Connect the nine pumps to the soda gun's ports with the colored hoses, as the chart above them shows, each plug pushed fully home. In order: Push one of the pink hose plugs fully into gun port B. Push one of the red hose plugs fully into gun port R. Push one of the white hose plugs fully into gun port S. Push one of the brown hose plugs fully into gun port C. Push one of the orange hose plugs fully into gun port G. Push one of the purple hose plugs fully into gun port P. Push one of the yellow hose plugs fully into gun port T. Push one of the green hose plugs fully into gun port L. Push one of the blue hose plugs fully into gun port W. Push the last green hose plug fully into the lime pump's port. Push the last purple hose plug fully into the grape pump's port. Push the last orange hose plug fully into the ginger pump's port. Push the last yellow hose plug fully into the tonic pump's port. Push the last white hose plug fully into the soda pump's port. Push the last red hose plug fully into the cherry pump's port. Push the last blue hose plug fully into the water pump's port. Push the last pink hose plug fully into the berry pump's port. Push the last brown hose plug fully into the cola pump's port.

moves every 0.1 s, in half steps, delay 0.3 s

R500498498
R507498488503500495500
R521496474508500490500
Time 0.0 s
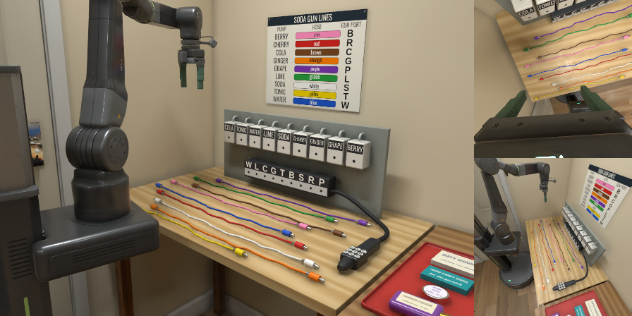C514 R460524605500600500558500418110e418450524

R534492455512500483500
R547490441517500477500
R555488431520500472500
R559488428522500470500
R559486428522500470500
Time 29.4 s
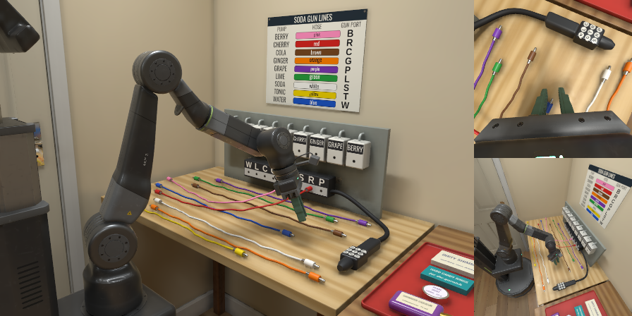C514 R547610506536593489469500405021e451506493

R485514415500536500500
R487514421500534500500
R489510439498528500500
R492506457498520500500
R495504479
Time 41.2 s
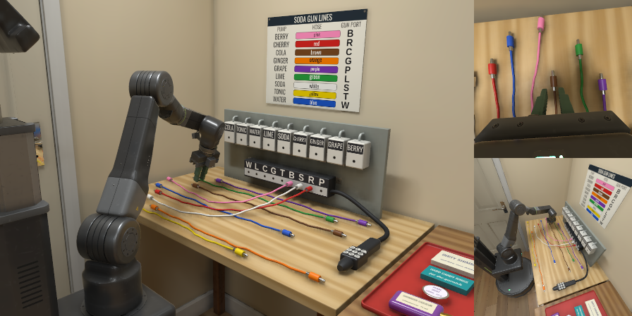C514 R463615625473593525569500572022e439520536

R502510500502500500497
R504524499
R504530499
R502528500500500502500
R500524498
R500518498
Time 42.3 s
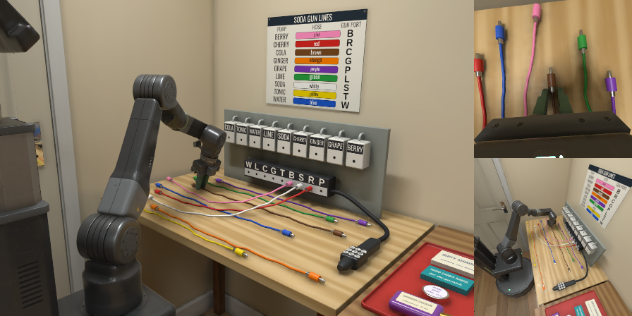C514 R464624625473593526569500572019e441522540

R500498498500500500500
hold
R500498498
hold
hold
hold
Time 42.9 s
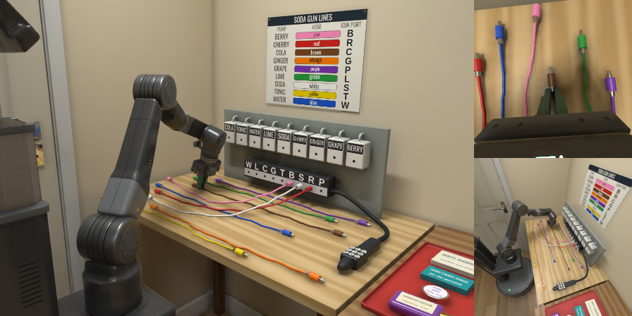C514 R464624625473593526569500572008e441522539

R501478498500510500500
R503458497500520500500
R514454490500528500500
R526462481500534500500
R535472475500538500500
R540478472500538500500
R542484471500538500500
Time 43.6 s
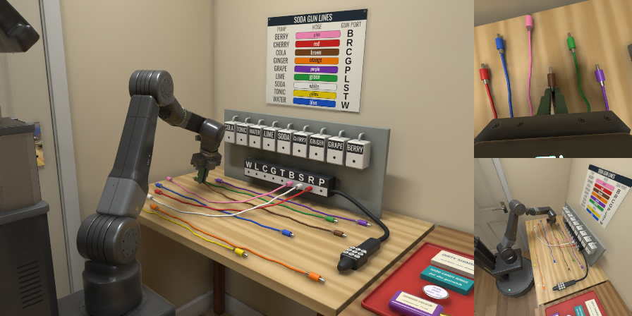C514 R467616623479593531582500557008e439518533

R544486469500538500500
R544488469500538500500
R544488469500536498500
R544488469500536498500
R545486466500538500500
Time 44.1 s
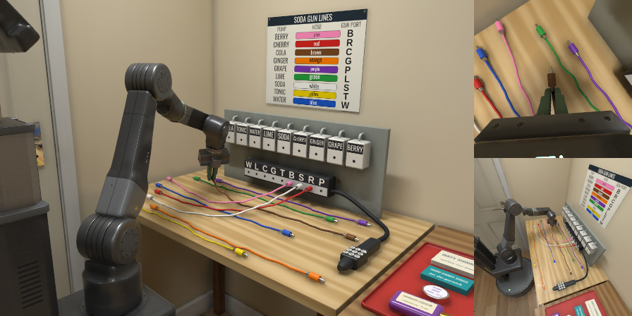C514 R479612616491593537597500524008e439513525

R545486466500538500500
R543488467500538500500
R544488469500538500500
R544488469500538500500
R546488468500538498500
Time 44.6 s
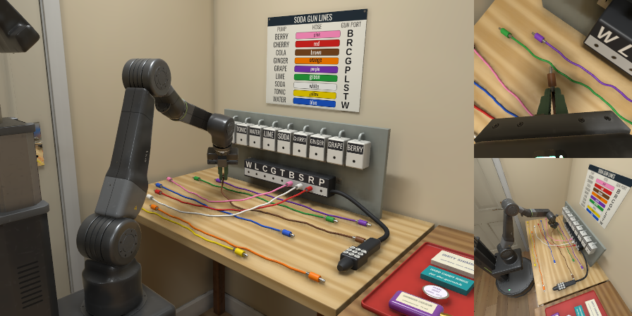C514 R491609607504593538599500489008e439511519

R544488471500538498500
R545494475500538500500
R549498482500538500500
R553506497500536500500
R552512512500534500500
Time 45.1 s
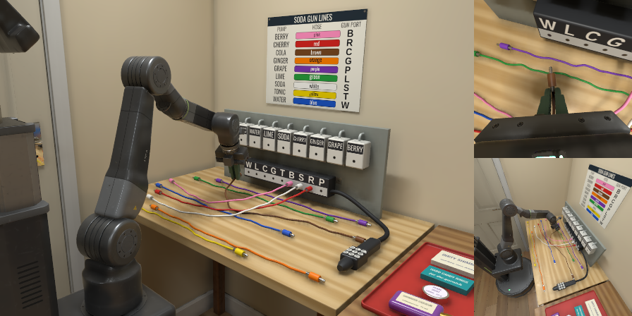C514 R503606600517593534589500455008e440510516

R543514516500528500500
R530512513500520498500
R516506506501510498500
R505500503
hold
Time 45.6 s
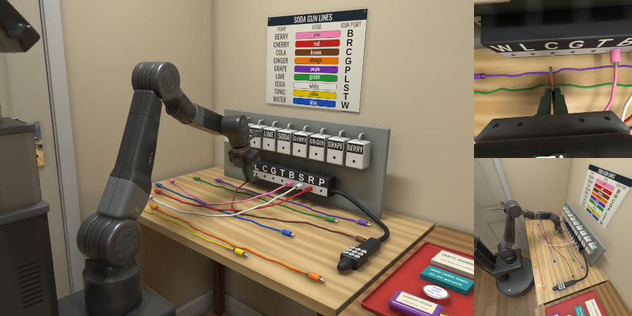C514 R515609602525593527573500432008e446514523

hold
hold
hold
R498498499
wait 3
R508498508499502502500
R517496519
R519498520
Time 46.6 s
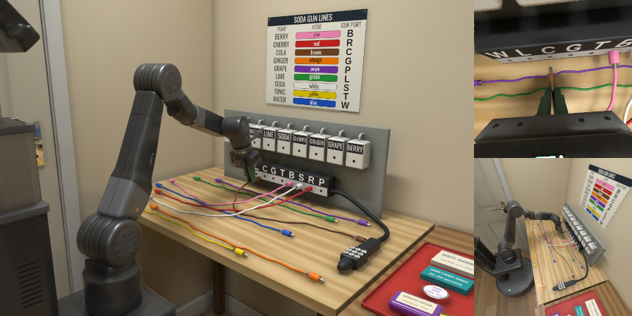C514 R516610602526592528572500431008e446514524

R516498515
R514498513
R514498513
R516496517501500498500
R519498520
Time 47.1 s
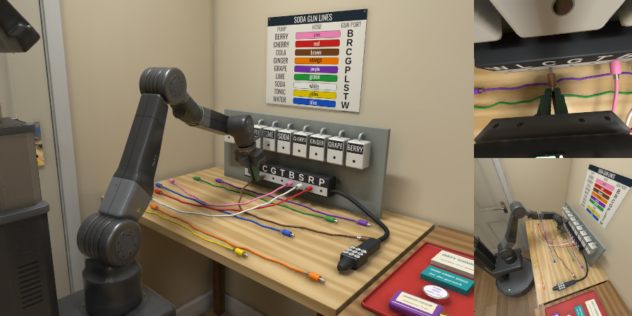C514 R520610607525593526572500430008e449517528

R522498523505500495500
R526498529
R525498527
hold
R519500518509498494500
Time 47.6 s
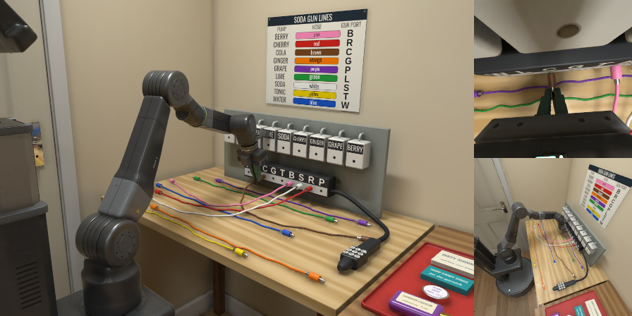C514 R522610609524594525572500430008e451520531

hold
hold
R513498511
R506498507505500495500
R502498501503502497500
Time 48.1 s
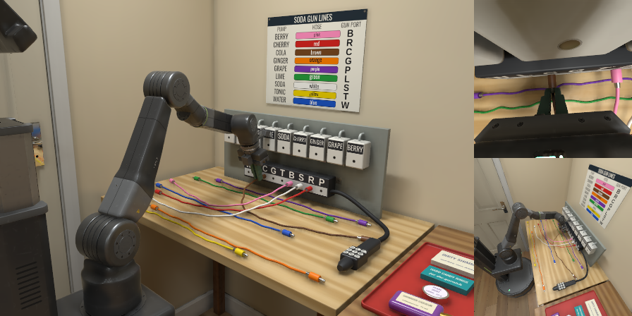C514 R522610609524594526572500431008e451520531

R500498498501502498514
R500498498502500500500
hold
R500498498
hold
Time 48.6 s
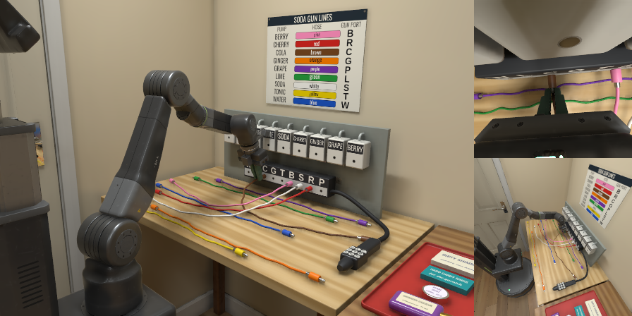C514 R522610609525593526572500430007e451519530

hold
hold
hold
R489482488500492500500
R476466479500484500500
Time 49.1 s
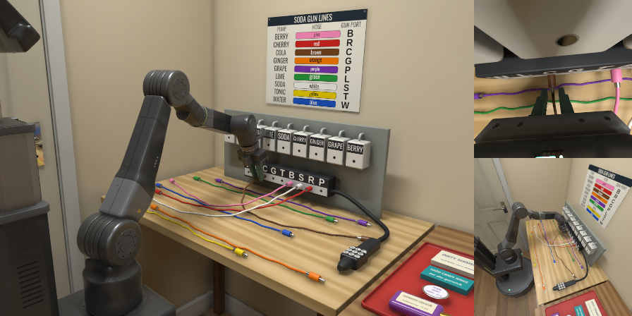C514 R522610609525593527572501430021e451519530

R464452470500474500500
R455454466500466500500
R442472463500462500500
R434494465500462500500
R428506466500462500500
R423510463500462500500
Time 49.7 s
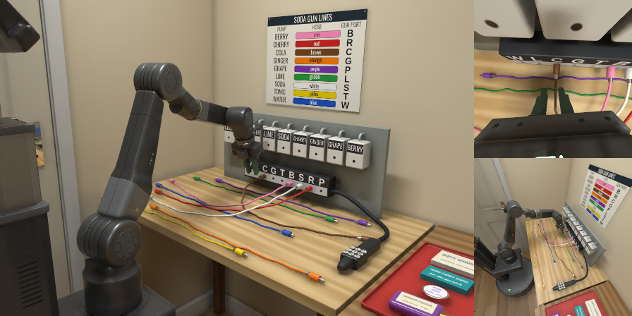C514 R513600602519593532585500448021e444511518

R419512462500462500500
R418514460500462502500
R420516460500462502500
R420514460500460500500
R420514460498460500500
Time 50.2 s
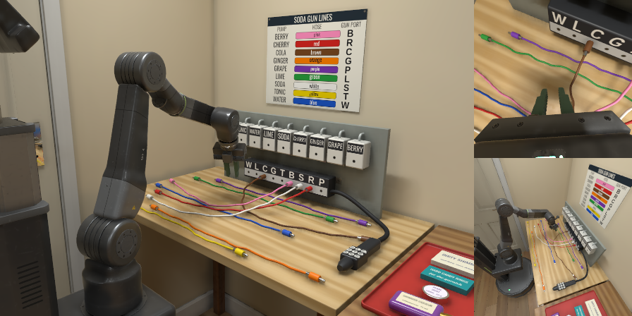C514 R493603593507593537598500481021e435506507

R420514460499462502500
R420514460500462502500
R420514460500462500500
R420514460500462500500
R420516460500462500500
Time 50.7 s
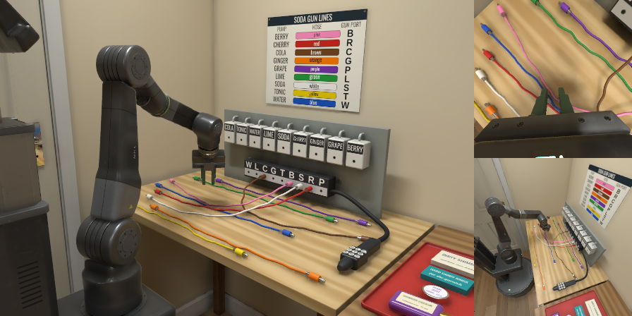C514 R471607583493593537598501517021e428503497

R420516460500462502500
R422514459500462502500
R424514459498462500500
R427512462498464500500
R443510471500472502500
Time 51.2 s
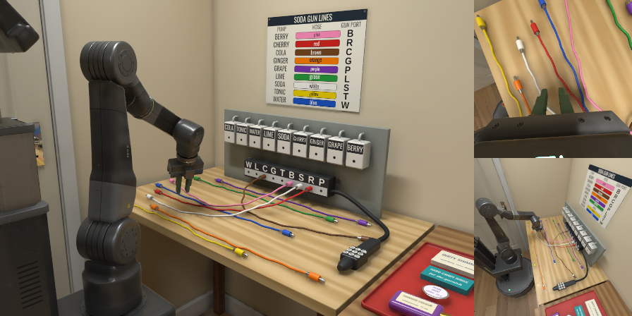C514 R449611573481593532586500551021e423501488

R462508478500480502500
R481504488
hold
R500498500500500500500
hold
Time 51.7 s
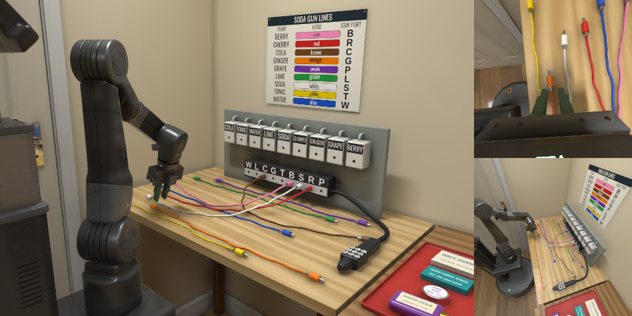C514 R434614565473593526570500572021e421501483

R502502500500500500497
R502514500500500500497
R504526499
R504534501
R504534501501500498500
R502528500
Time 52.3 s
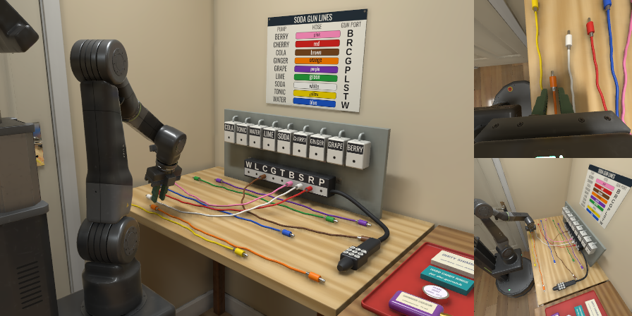C514 R434616565473593526570501572018e422501485

R500520498
R500510498
R501504498
hold
R500500500500500500481
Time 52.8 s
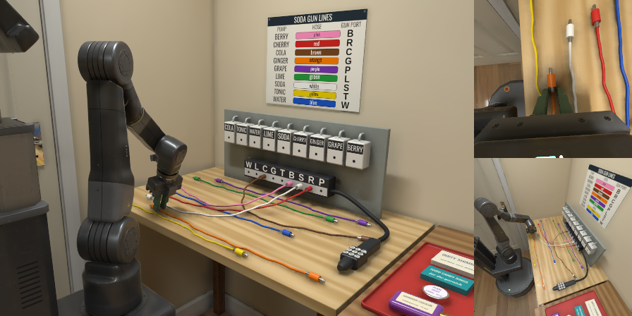C514 R434624565474593526570500572018e423502491

hold
hold
hold
hold
hold
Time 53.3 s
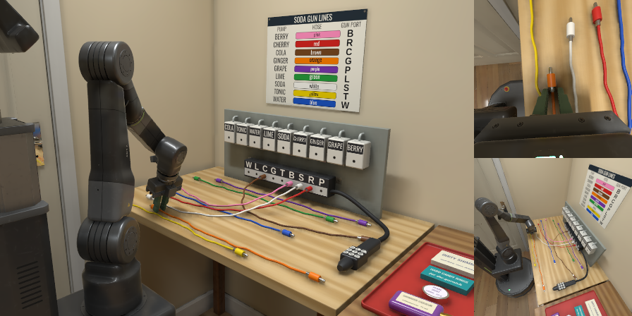C514 R434624565474593526570499572018e423502491

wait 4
R502500500
hold
hold
hold
R502480500500504500500
R505460503500512500500
R523454509500522500500
R545458516500532500500
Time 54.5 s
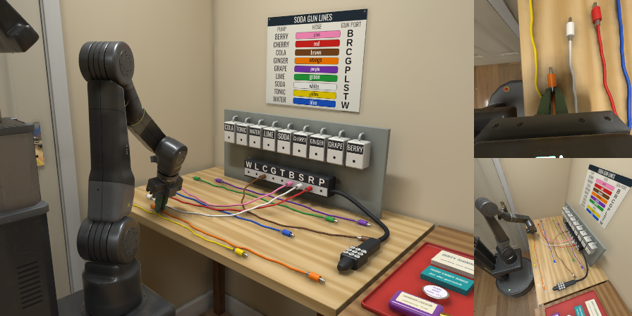C514 R435624565474593526570500572008e422502490

R563468522500536502500
R570478524500536500500
R574484525500536500500
R574484525500536500500
R576486527500536498500
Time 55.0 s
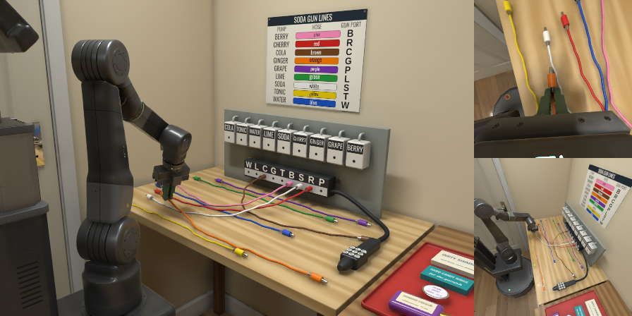C514 R445613568480593532586500552008e422501486

R574486525500538498500
R574484525502538500500
R574484525502536500500
R576486525500536498500
R576486523500536498500
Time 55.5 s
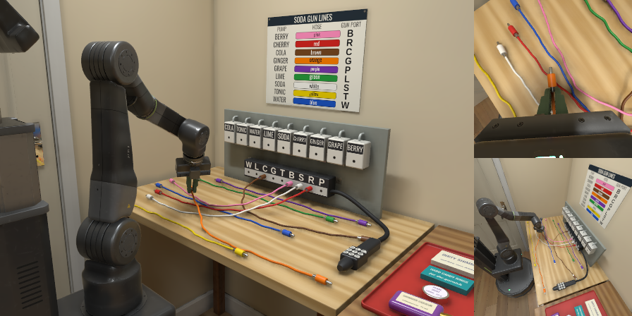C514 R466609575492593537598500519008e426502492

R574484523500536500500
R574484523500536500500
R574486523500536500500
R574486523500536498500
R573486521501538498500
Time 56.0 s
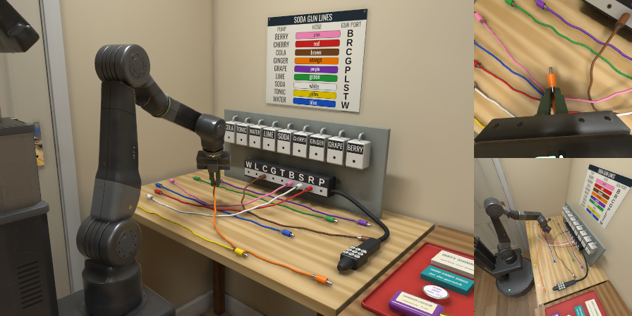C514 R486605582505593537599500486008e432504500

R573488521502538500500
R574496523500536500500
R574508525500534500500
R569522529500532498500
R561532530501528498500
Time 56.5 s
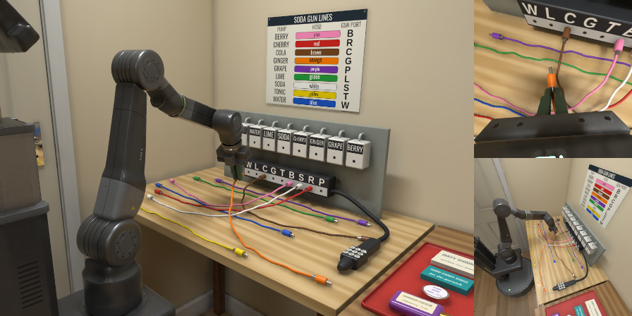C514 R506602588517593533588501453008e440507510

R545528526501522498500
R529518516500514500500
R512508505500506500500
hold
R500498498
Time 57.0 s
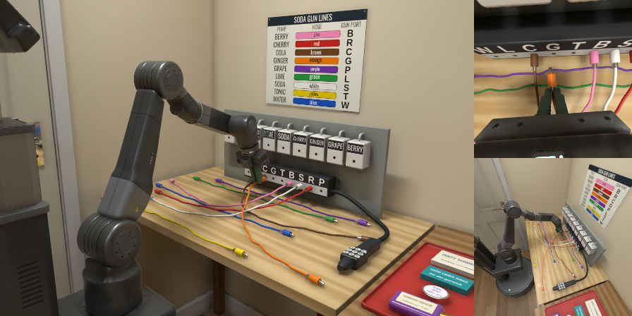C514 R523609595526593527573500432008e449514521

hold
hold
hold
R498498499
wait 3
R508498506
R516498515
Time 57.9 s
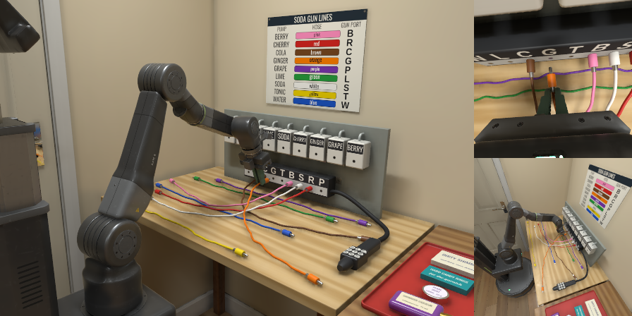C514 R524609596526593527572500431008e449514521

R519498518
R516496515
R514498513502502500500
R514498513
R514498517
R517498519503498497500
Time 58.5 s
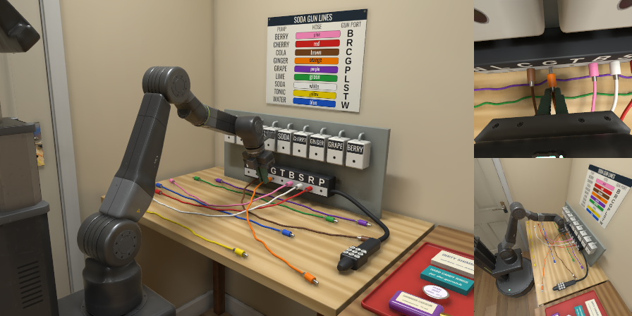C514 R527609599526593527572500431008e452517525

R522498521505498495500
R525498525
R520498522
hold
hold
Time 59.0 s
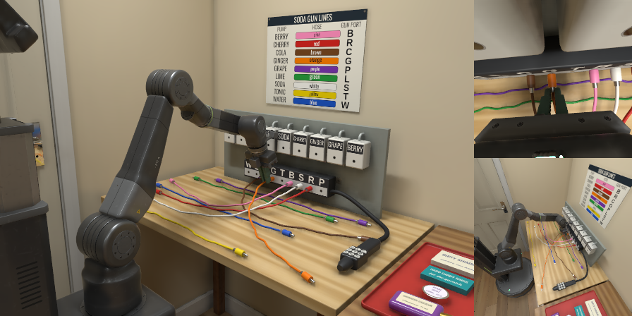C514 R529609601525593526572500431008e454519528

R514500513
R506500507507500494500
R500498502505500497500
R498498499502500500514
R497498497
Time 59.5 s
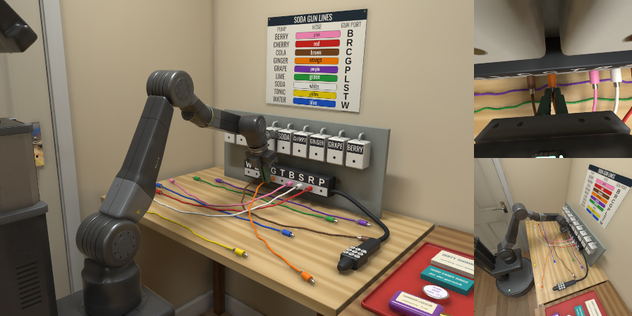C514 R529609601525593526572500431008e454519527

hold
hold
hold
R500498498
hold
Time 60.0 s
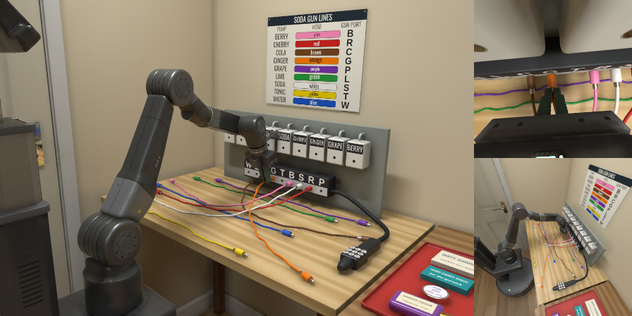C514 R529609601526593527572500431021e453518526

hold
R491484490501504498500
R485468479501508498504
R492452461503516497500
R511448446505524495512
R542454436505530495500
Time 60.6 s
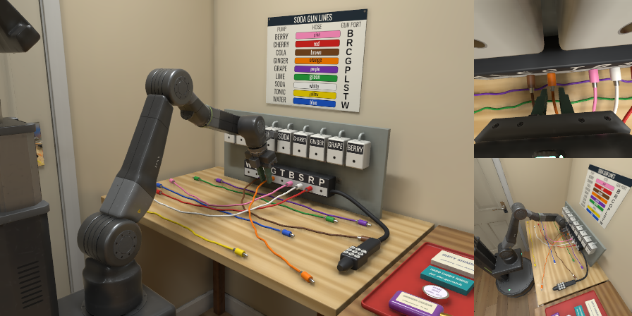C514 R528607600527592527571500429022e451516524

R568466434504532493514
R580480431504534493500
R580486429504534493503
R579496425504534491500
R576508424503534489500
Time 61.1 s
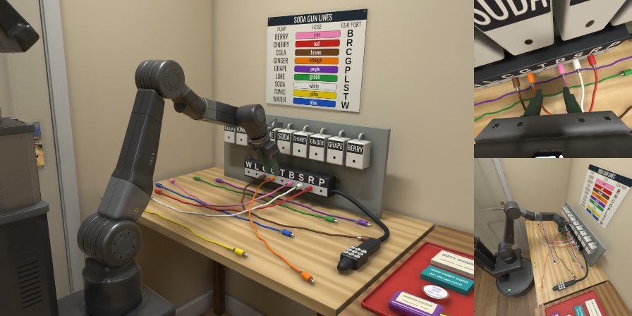C514 R538597585538590522551500414040e450512515

R572520423502534491500
R570526425502534491500
R573530427502532489500
R573530429500530490500
R576532432500528492500
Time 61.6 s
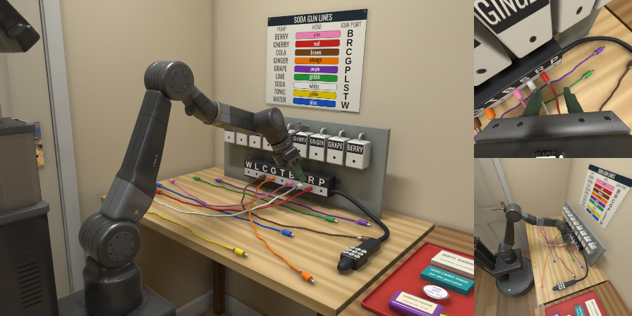C514 R559599564550586511522500402043e458514513

R577530436500528492500
R580530439500526492500
R581530443500524492500
R574528449499520494500
R564522458499518494500
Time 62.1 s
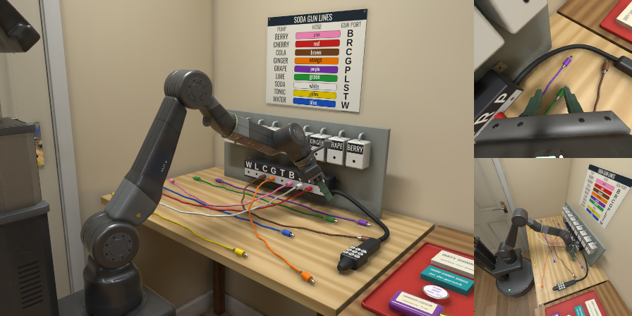C514 R579607546557582497494500400043e472521513

R546514468499514496500
R530510478499508496500
R514504490500504498500
hold
hold
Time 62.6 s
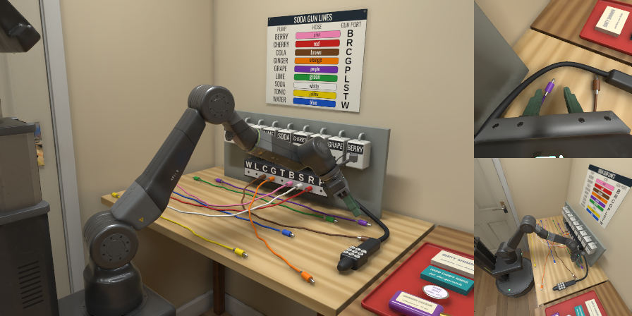C514 R596614534559579486478500402043e484529514

hold
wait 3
R496496501
hold
hold
hold
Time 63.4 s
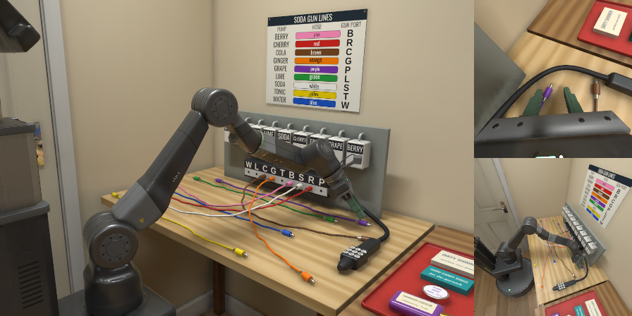C514 R598615534560579486477500403043e484530514

R504510507500500500497
R510522514500498498500
R512530516
R509530512
R504528507
R500520502
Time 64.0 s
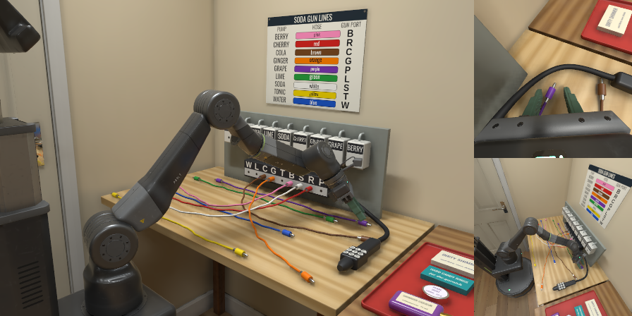C514 R599619536560579486477500403041e487533516

hold
R498502499
hold
R498498500500500500460
hold
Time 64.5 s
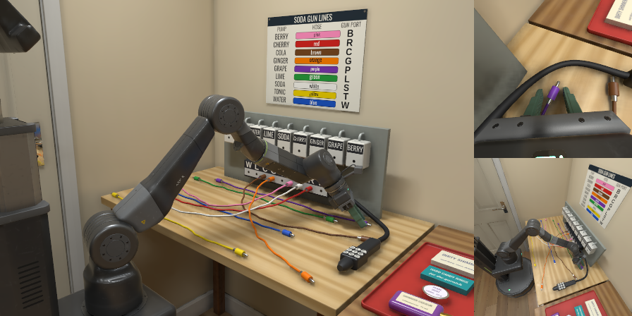C514 R600623537560579486478500403040e489535517

hold
hold
hold
hold
hold
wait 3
